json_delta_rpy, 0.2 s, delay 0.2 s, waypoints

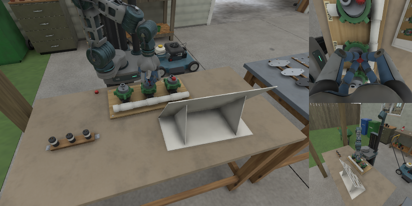R 376 143 127, 0 0 -100, 70 -71 0, 15, tips 0 -18 155, 16 0 155, 0 16 156, -17 0 155. Base. Camera 1021 -12 647, -67 19 -72, 28 96 -1

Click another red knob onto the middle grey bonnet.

{"arm": {"position": {"x": -0.9, "y": -0.4, "z": 9.4}, "rotation": {"roll": 0.1, "pitch": -0.2, "yaw": 0.6}, "grip": 0.20, "thumb": {"thumb_x": 0.0, "thumb_y": -8.8, "thumb_z": 0.4}, "index": {"index_x": 9.9, "index_y": 0.0, "index_z": 0.6}, "middle": {"middle_x": 0.0, "middle_y": 11.9, "middle_z": -0.1}, "ring": {"ring_x": -9.8, "ring_y": 0.0, "ring_z": 0.3}}, "base": {"forward": -0.1, "left": 0.1, "turn_left": 0.0}}
